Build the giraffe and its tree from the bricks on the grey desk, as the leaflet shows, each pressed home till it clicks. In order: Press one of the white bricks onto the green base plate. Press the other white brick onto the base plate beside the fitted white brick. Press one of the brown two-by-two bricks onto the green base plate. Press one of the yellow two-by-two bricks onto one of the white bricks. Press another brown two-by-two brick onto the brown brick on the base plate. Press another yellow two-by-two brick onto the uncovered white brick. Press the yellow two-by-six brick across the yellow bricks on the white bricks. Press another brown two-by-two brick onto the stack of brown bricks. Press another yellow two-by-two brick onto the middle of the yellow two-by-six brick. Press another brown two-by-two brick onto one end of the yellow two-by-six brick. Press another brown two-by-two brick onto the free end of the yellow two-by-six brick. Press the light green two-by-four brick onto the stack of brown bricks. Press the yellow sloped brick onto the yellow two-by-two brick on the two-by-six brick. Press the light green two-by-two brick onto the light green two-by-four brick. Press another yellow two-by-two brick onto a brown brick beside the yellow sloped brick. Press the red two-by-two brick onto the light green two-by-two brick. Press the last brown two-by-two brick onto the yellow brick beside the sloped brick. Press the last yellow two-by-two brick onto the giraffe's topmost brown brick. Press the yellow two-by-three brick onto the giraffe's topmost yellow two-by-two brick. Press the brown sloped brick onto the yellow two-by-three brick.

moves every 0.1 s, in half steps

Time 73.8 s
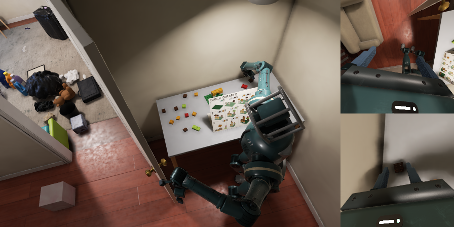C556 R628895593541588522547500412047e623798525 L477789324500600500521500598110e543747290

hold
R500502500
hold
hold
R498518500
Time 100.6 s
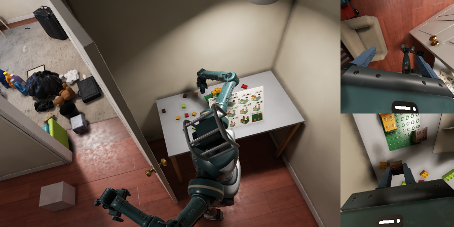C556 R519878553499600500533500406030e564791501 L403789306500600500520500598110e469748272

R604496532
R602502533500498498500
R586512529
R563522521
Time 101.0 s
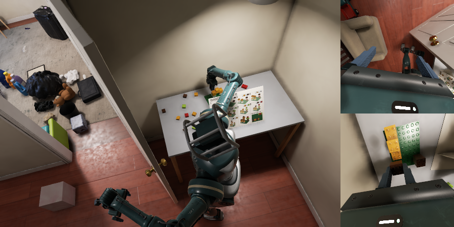C556 R538879559499600500534500406030e568790498 L403789306500600500520500598110e469748272

R535522510500500500500
R512518504
R502510500
R498506500
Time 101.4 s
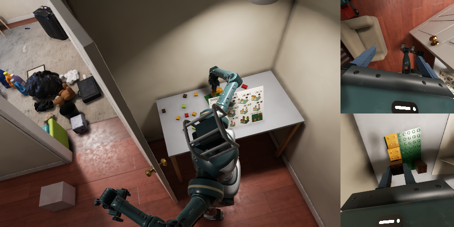C556 R541882560499600500534500406030e568791499 L403789306500600500520500598110e469748272

R498504500
hold
R500502500
hold
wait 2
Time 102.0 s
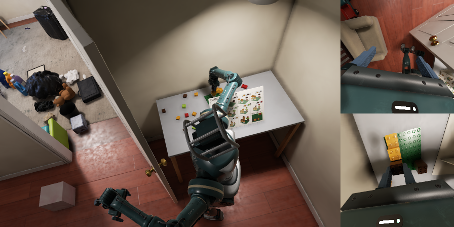C556 R541883560499600500534500406030e568791499 L403789306500600500520500598110e469748272

R496506499
R496510497498500500500
R498516498
R500520500e495512503
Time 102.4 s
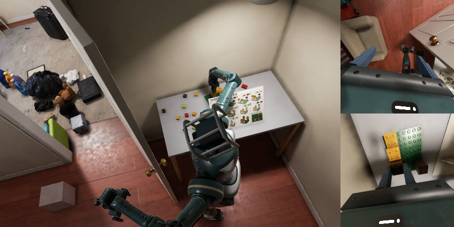C556 R541885559500600499534499406030e567792499 L403789306500600500520500598110e469748272

R502522500
R502518500
R502514500
R500508500
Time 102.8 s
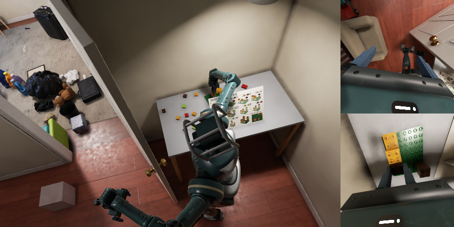C556 R541889559500600499534499406030e566794500 L403789306500600500520500598110e469747272

R500506500
R500506500
hold
R500506500
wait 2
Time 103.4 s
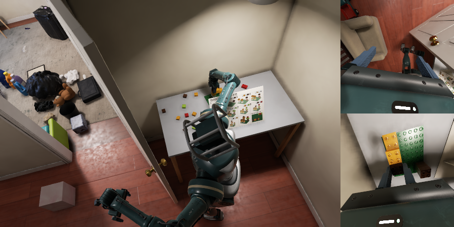C556 R541889559500600499534499406030e565794500 L403789306500600500520500598110e469747272

R500512500
R500518500
R500524500
R500526500
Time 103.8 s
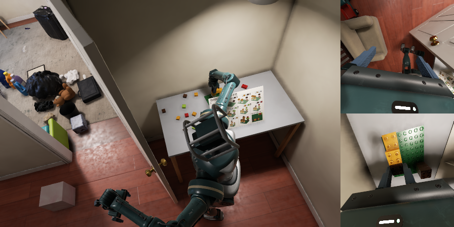C556 R541890559500600500534500406030e564794501 L403789305500600500520500598110e469747272

hold
hold
R500514500
R500504500498500500517
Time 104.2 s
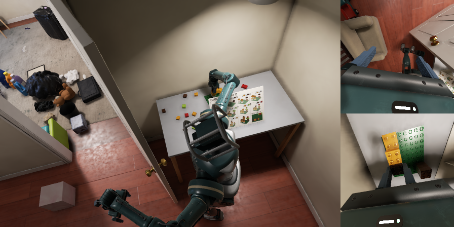C556 R541890559500600499534500406030e565794501 L403789305500600500520500598110e469747272

R500500500
hold
hold
hold
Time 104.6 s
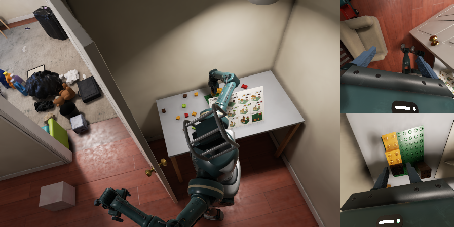C556 R541890559500600499534499406047e565794501 L403789306500600500520500598110e469747272

hold
R500484500
R496466497502498500500
R474456484503488494500
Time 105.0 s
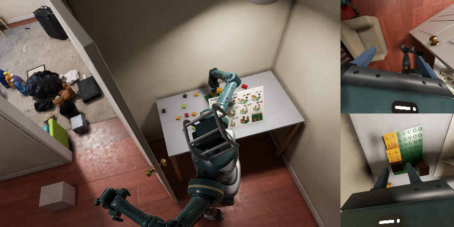C556 R540885559500600500535500406047e566793500 L403789306500600500520500598110e469747272

R444458470504478488500e507476493
R422472467507470485500e491486505
R416486472509468483500e480496511
R412498479511466484500
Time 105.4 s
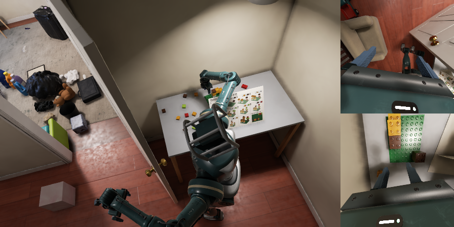C556 R525880552510599506554500416047e565789500 L403789306500600500520500598110e469747272

R413502487511466486500
R416504496513466486500
R416506502513466486500
R417508510514466488500
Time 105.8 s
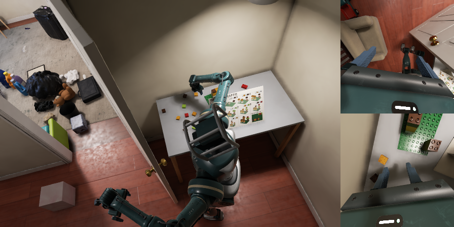C556 R507881552517597518573500432047e555792505 L403789306500600500520500598110e469747272

R416510516514468488500
R417514525514468488500
R414518530516466490500
R416526541518466491500
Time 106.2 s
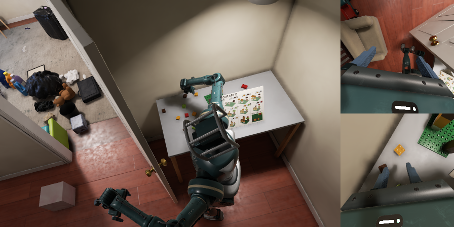C556 R489884557518593533587500451047e542798509 L403789306500600500520500598110e469747272

R417532545517468493500
R435542540513474494500
R456548531511480496500
R479540519
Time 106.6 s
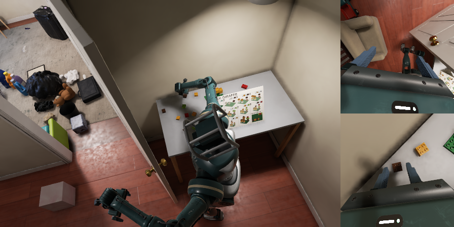C556 R477893564516588544594500467047e528806510 L403789306500600500520500598110e469747272

R493526507
R500512500
R502506500
hold
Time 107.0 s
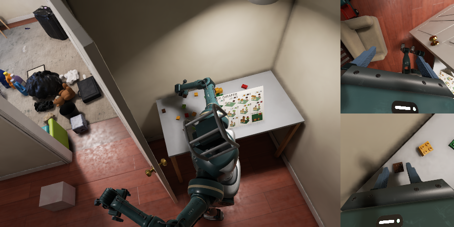C556 R477896565515588545594500467047e526808510 L403789306500600500520500598110e469747272

hold
hold
R500518500
R502536500
R500544498
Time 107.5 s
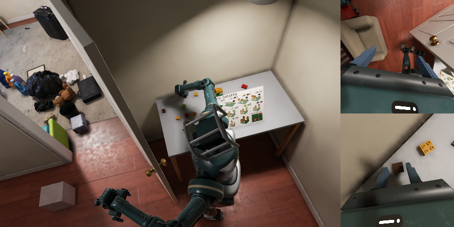C556 R477899565515588544594500467047e524809509 L403789306500600500520500598110e469747272

R500538500500498500460e480512497
R500526500500498500460
R500514500500500500460
R500508500500500500465
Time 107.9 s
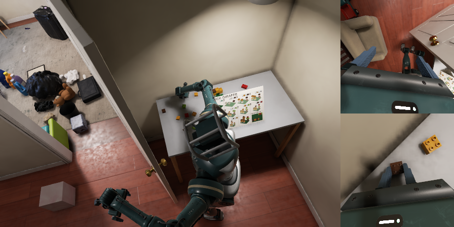C556 R477905565515588545595500467031e521811509 L403789306500600500520500598110e469748272

hold
R500506500498500500500
hold
hold
